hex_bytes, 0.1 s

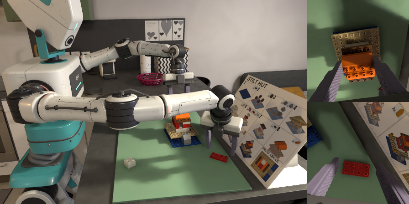R 249 463 680, 19 93 33, 86 0 -51, 79. L 112 387 874, 5 98 -20, 98 -1 20, 62. Base. Camera 1415, -1 37 93, 100 2 0

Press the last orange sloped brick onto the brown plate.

8008008008008008006177EE803804800800800975800800800
